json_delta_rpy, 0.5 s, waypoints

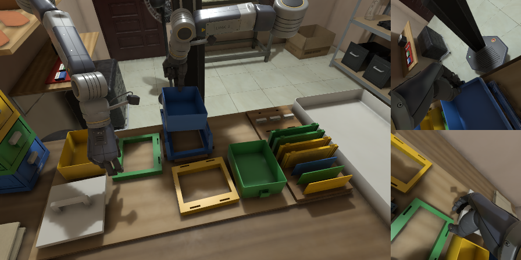R 546 -331 107, -20 0 -98, 98 -1 -20, 34, tips 15 22 125, 24 71 125, 6 71 126, -10 40 66, -21 39 59. L 301 -104 180, 32 -11 -94, 94 13 30, 0, tips 15 -39 124, 25 -51 126, 7 -53 125, -10 -43 55, -22 -42 50. Base. Camera 980 -164 627, -70 12 -70, 19 98 -2

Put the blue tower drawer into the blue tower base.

{"right": {"position": {"x": 0.1, "y": 0.0, "z": -0.1}, "thumb": {"thumb_x": 0.1, "thumb_y": 0.0, "thumb_z": 0.0}, "index": {"index_x": 0.0, "index_y": 0.3, "index_z": 0.4}, "middle": {"middle_x": 0.0, "middle_y": 0.1, "middle_z": 0.0}, "ring": {"ring_x": 0.0, "ring_y": 0.0, "ring_z": 0.1}, "little": {"little_x": 0.2, "little_y": 0.0, "little_z": 0.0}}, "left": {"position": {"x": -0.5, "y": 0.9, "z": -13.5}, "rotation": {"roll": 3.6, "pitch": 0.0, "yaw": -0.3}, "thumb": {"thumb_x": 2.8, "thumb_y": -22.0, "thumb_z": -9.2}, "index": {"index_x": -3.4, "index_y": 10.7, "index_z": -4.3}, "middle": {"middle_x": -1.8, "middle_y": 7.6, "middle_z": -3.8}, "ring": {"ring_x": -0.1, "ring_y": 0.6, "ring_z": 0.1}, "little": {"little_x": 0.3, "little_y": 0.0, "little_z": -0.1}}, "base": {"forward": 0.0, "left": 0.1, "turn_left": 0.0}}
